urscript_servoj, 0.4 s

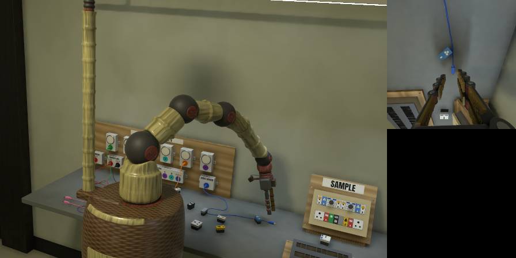R joints 29 54 36 45 -19 40 76, 673 -425 84, 0 -25 -97, 100 -1 0, 33. Torso joints 433. Base. Camera -1087 -596 968, 91 32 -27, 35 -93 8
servoj([0.5076, 0.9355, 0.6305, 0.7769, -0.3398, 0.7009, 1.3233])
rq_move(192)
set_torso([0.433])
set_base([0.000, 0.000, 0.0000])

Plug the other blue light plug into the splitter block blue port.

servoj([0.5024, 1.0458, 0.5984, 0.7084, -0.3336, 0.7024, 1.3404])
rq_move(211)
